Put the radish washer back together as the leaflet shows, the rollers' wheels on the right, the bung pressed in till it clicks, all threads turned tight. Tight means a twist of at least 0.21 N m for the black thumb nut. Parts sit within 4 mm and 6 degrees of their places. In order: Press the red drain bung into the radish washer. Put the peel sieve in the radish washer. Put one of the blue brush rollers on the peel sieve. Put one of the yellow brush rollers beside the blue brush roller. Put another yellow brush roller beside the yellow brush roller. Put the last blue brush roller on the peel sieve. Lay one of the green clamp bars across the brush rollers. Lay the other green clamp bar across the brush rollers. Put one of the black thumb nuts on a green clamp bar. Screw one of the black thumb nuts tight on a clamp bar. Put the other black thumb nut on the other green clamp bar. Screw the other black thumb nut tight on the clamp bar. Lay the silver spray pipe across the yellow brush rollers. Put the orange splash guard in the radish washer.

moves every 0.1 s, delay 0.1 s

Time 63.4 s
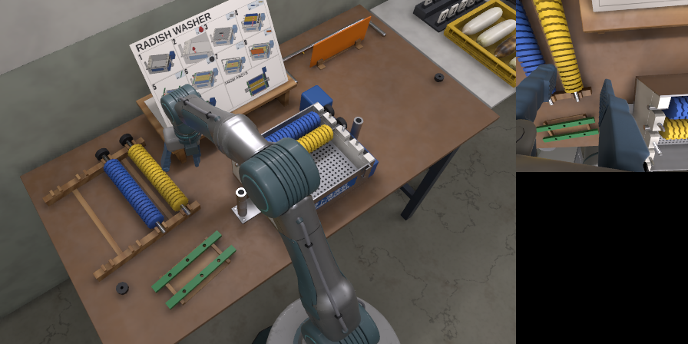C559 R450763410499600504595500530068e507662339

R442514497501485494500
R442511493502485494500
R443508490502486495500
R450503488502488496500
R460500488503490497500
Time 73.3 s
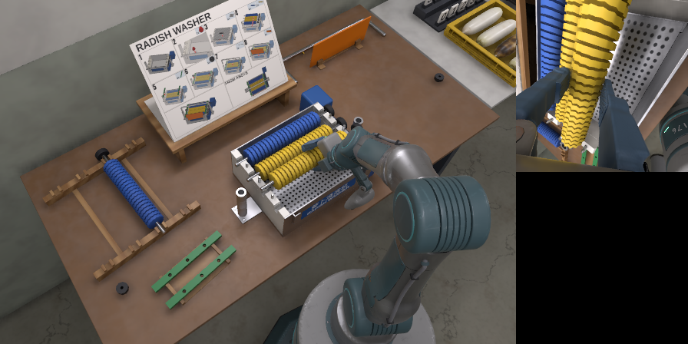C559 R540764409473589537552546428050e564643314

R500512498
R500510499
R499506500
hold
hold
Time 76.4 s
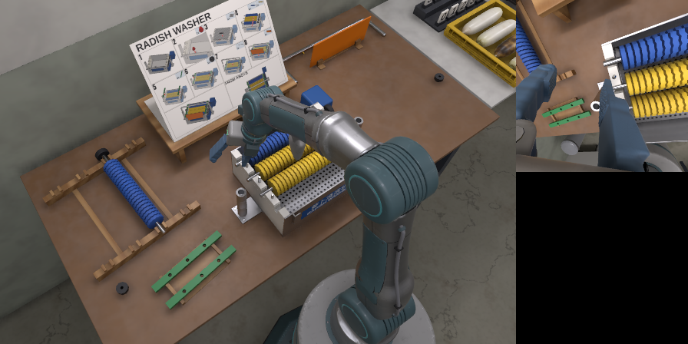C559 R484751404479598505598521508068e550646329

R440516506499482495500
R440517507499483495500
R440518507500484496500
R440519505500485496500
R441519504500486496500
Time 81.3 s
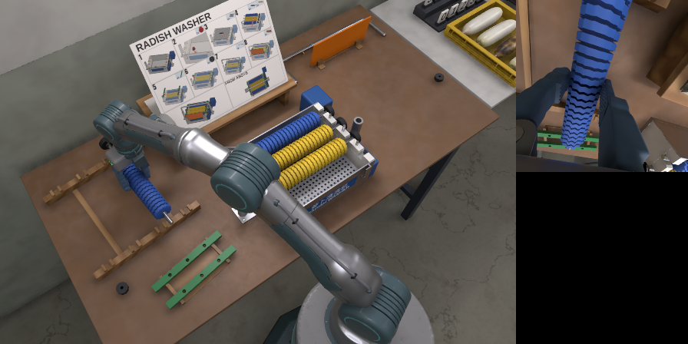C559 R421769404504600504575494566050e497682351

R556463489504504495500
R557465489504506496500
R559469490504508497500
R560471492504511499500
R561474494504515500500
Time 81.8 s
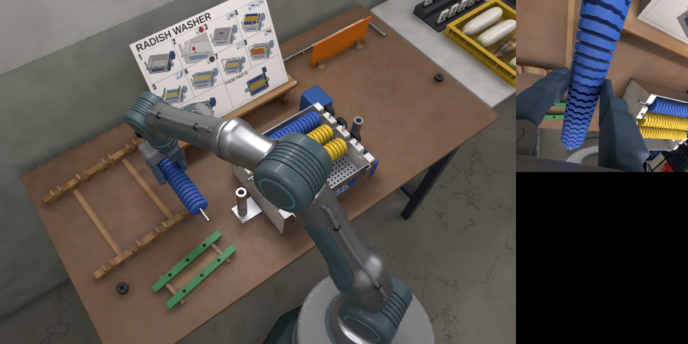C559 R450751399512599511580483558050e518660340

R563478497503518502500
R564484501502522503500
R565488503502525503500
R565492505501527503500
R565495506500529504500
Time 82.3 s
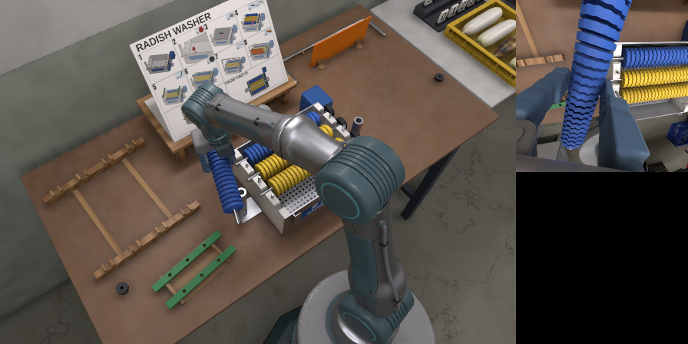C559 R483742399512598512596485525050e541648330

R565499505500531504500
R565502504500532504500
R565505501499533503500
R565508499498533503500
R563510495498532503500
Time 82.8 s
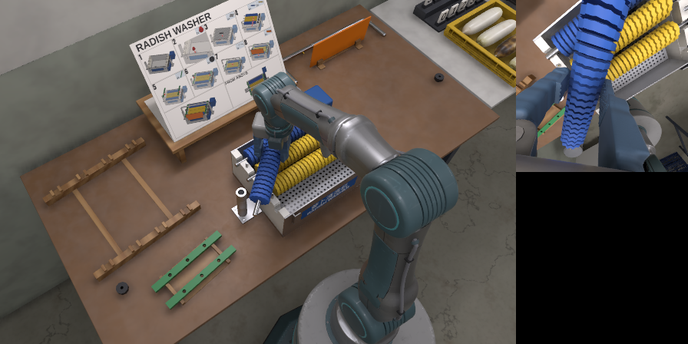C559 R517742402509599505595493469050e556644322

R560511492497532502500
R553512489497529502500
R544512489498524501500
R531509491498517500500
R519507493499510500500
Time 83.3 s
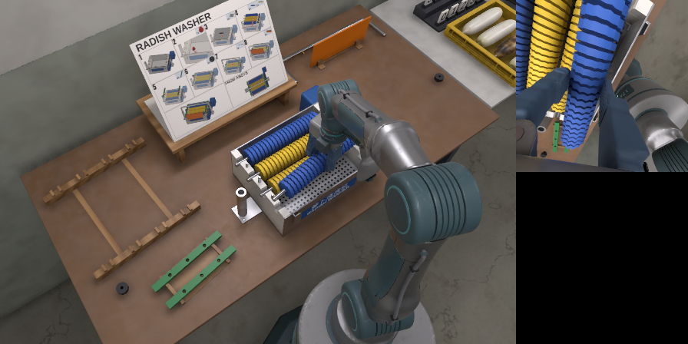C559 R547749399504600496566494425050e562643318

R508504496499505500500
R503500498
hold
hold
hold
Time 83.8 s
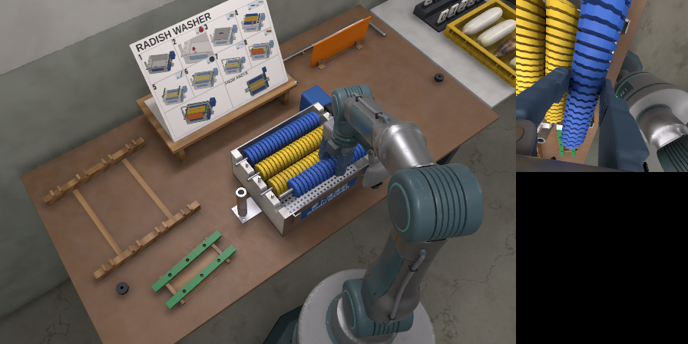C559 R552752397504600494558492419050e563643318

hold
R499498499
R498498498
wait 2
R500498500501500501500
hold
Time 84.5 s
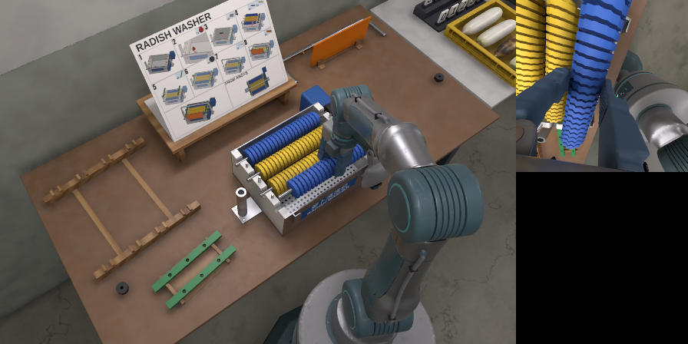C559 R552752397504600494558493419050e563643318

R499502498
R496510496
R493517495501499500500
R493519495
R495517496
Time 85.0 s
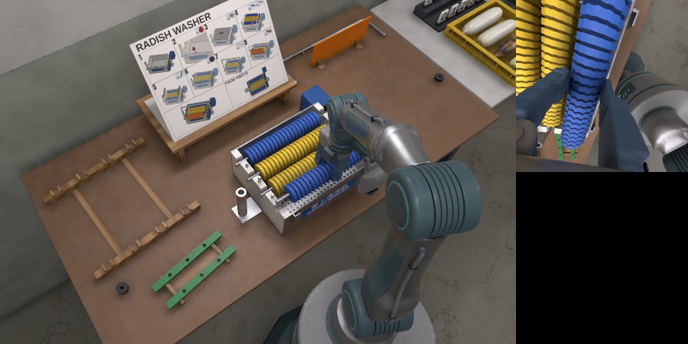C559 R550757396504600495559493419050e562643319

R497514497
R499508499
R500502499
hold
hold
R500500499500500500510
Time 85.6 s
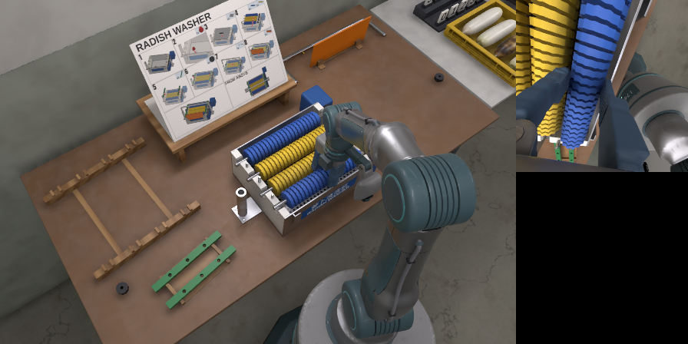C559 R549763396504600495559494419050e562644323

hold
R500499499500500500507
hold
R499496500
R500486499
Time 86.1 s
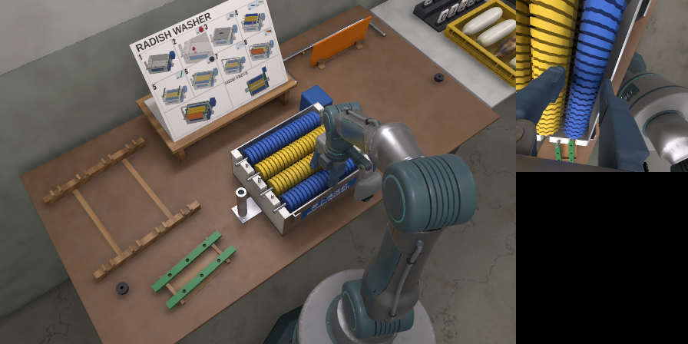C559 R549763395504600495559494419057e562644323

R499480499
R497480498
R488482496500499501500
R474485492501497501500
R460487487502496501479
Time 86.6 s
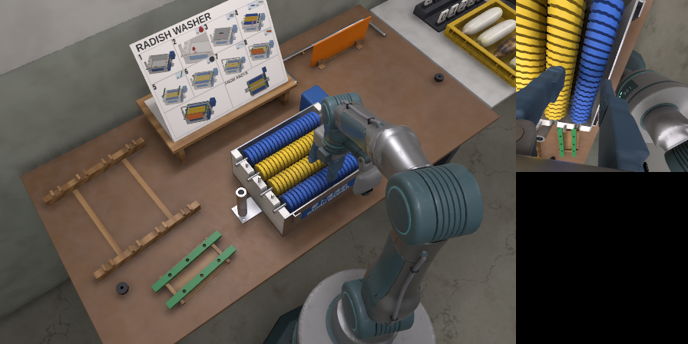C559 R545754395503600495560494420057e562643318

R449488481502496502500
R445491475501496502500
R445495472500495502500
R445500471500496502500
R446505470500497502500
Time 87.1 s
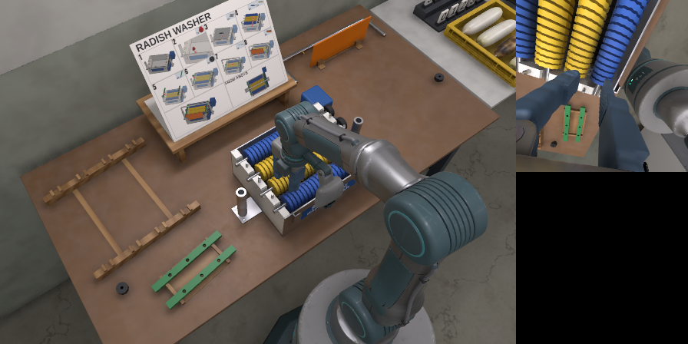C559 R518750383502600498566497425036e562643312

R447510469499497501500
R448514470499497501500
R448518472500498501500
R449522473
R450525473500499501500
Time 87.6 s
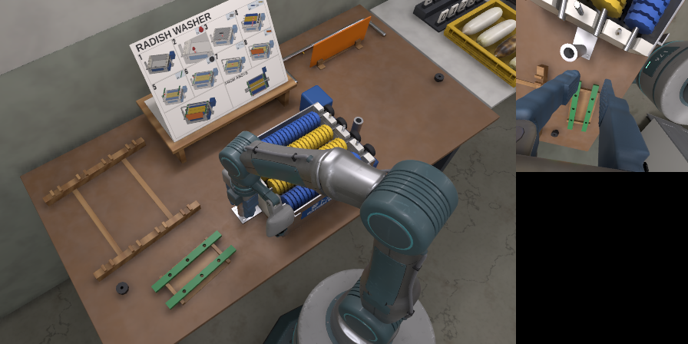C559 R490757367502600499569497428036e554643317

R450527474500499501500
R452528474
R454528474501500502500
R459527474
R465524476500499503500
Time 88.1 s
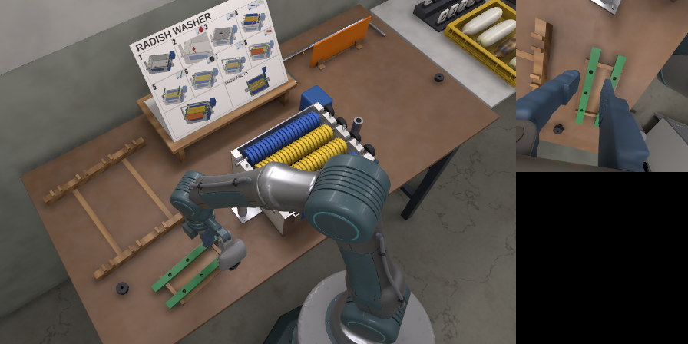C559 R464772353502600500570499428036e534648322

R474519482
R483513488
R491508493500500502500
hold
hold
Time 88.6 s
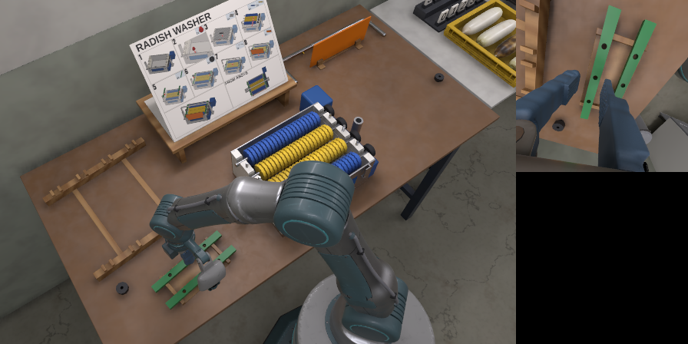C559 R454780345500600500570500429036e522653322

hold
hold
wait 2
R502499500
hold
hold
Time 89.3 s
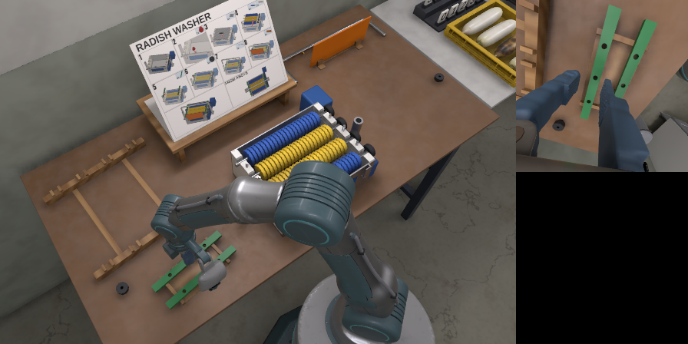C559 R454780345499600500570501429036e523653322

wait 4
R501509499
R501519499500500499500
R501524499
R500521500
R500516501
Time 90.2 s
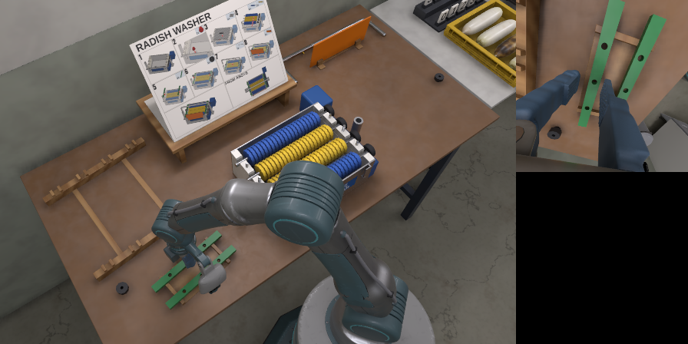C559 R454787345501600500570500429036e518655324

R499511501
R500506501
hold
hold
hold
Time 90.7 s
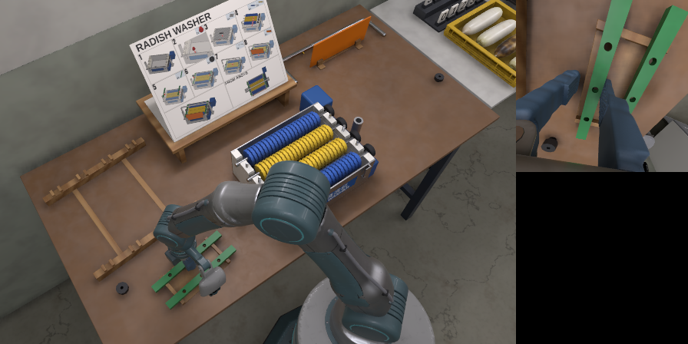C559 R453793346500600500570500429036e514658325

R501498500500500500464
hold
hold
R501499499
hold
hold
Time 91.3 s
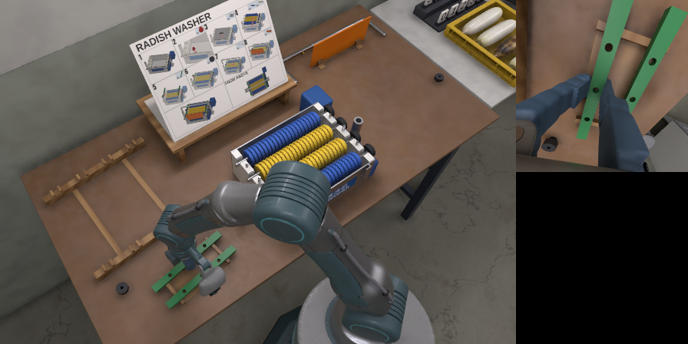C559 R453793346501600500570500429018e514658325

R501494500
R501485500
R504475503500503500500
R510468510500507500500
R517463519500515500500
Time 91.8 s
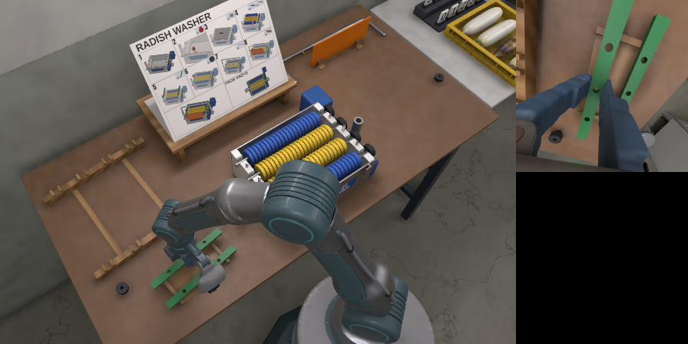C559 R454786347501600500568500427018e518655324

R524461528500523499500
R530461534501529499500
R533461536501532500500
R534461535502535501500
R534462534502537501500
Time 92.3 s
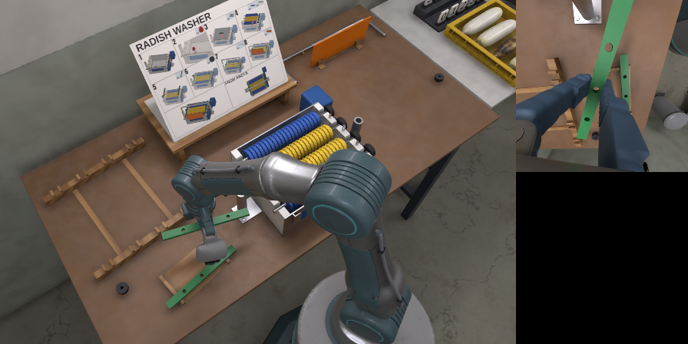C559 R468766364500600500526500403018e535648324

R535466534501539501500
R535471534501540501500
R535479534501541501500
R535487533500540500500
R532496531500537499500
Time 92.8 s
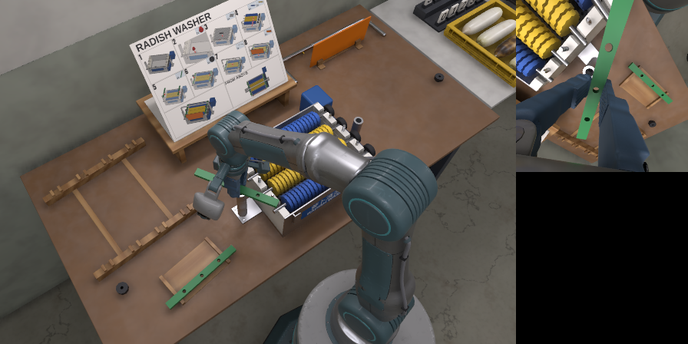C559 R486751382498600501455500411018e549645322

R529503527499532499500
R522508521499524499500
R516509514500516499500
R509506507501509499500
R504502502
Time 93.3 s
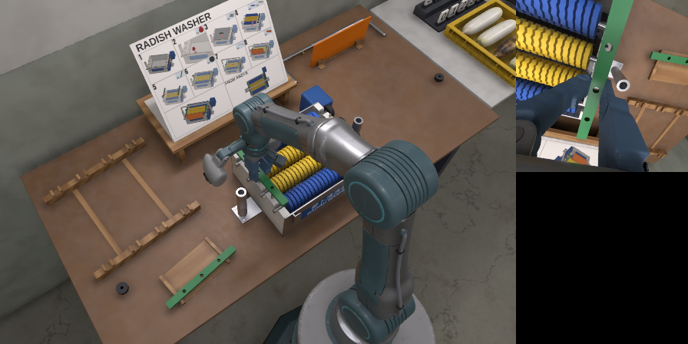C559 R497754394499600500420499440018e550645327

hold
hold
R501499499
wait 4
R500500499499500500500
R500502499
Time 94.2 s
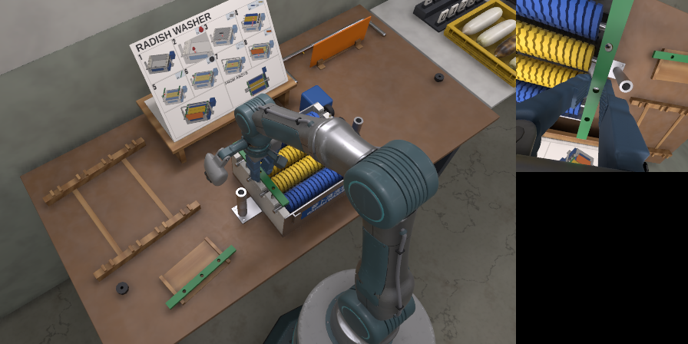C559 R498754394499600500419500441018e550645327

R500504499
R501505499
R501505498
R500504498499500501500
R500504499
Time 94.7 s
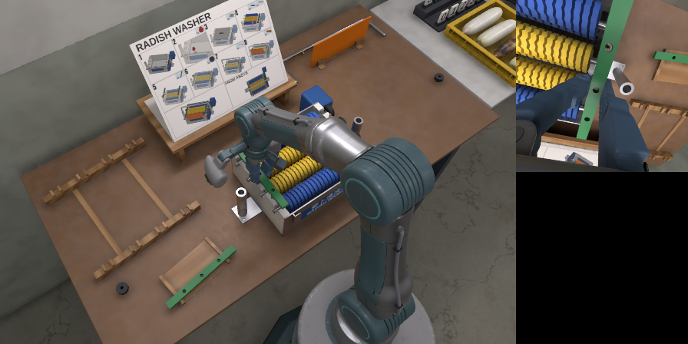C559 R498757394499600499419499441018e549646329

R501505500
R501505499
R501504499
R501504499
R501504499
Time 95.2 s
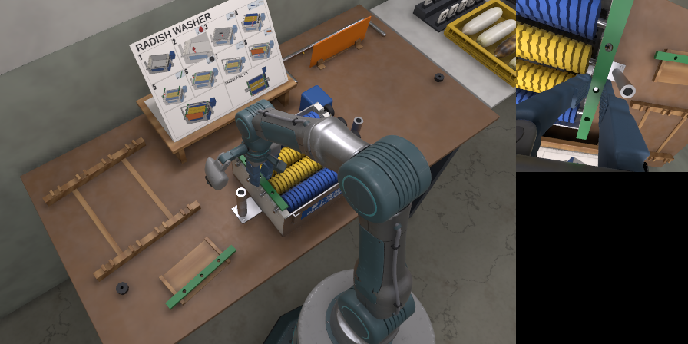C559 R497760394499600498419498442018e548646330

R501505499
R500504500
R500502500
hold
hold
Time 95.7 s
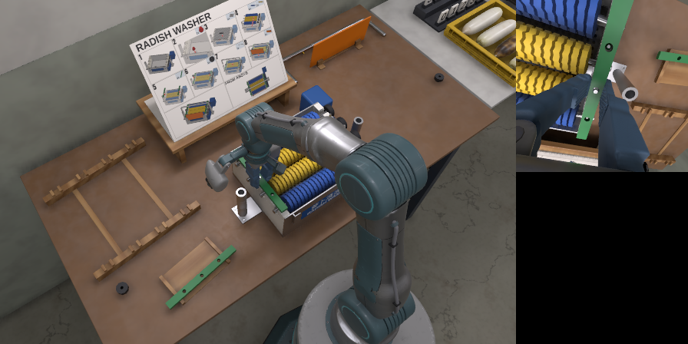C559 R497763394499600498419498442018e547647331

R500499498500500500510
R500499498500500500505
hold
R500497499
R500488499
R501479499
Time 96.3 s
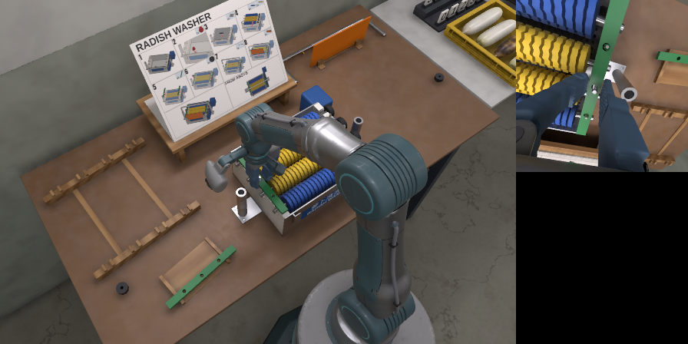C559 R497763394499600498419498442023e547647331

R500475498501504500500
R497477495501509500500
R491482486502518499500
R485487478502528499512
R479496469501533500500
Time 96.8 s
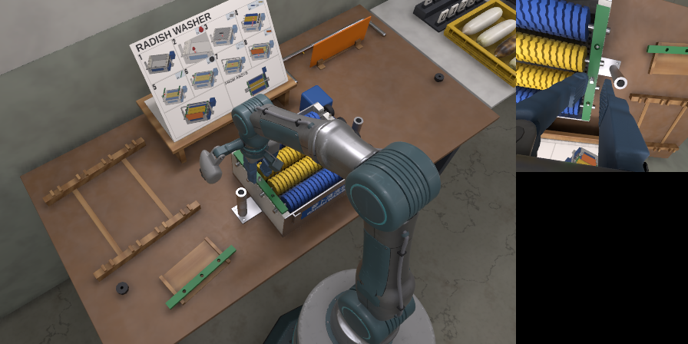C559 R495752391499600500411499454023e550645325

R475506464501534500500
R471516459500534499500
R468522456499533500500
R467528454499532500500
R468531453499530500500
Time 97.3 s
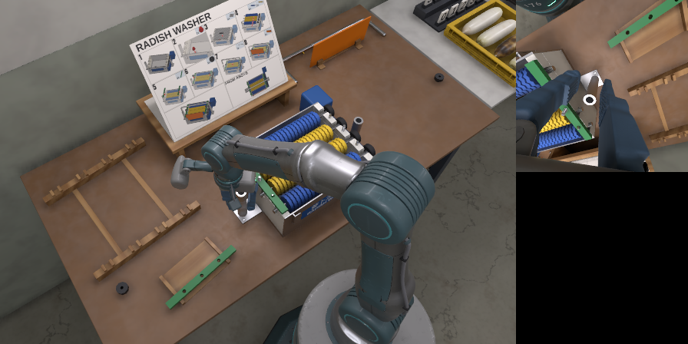C559 R481757371502600501401502514035e547645321

R468533454499528501500
R468533456500526502500
R471529460500523502500
R476525467500519502500
R483518477499514503500
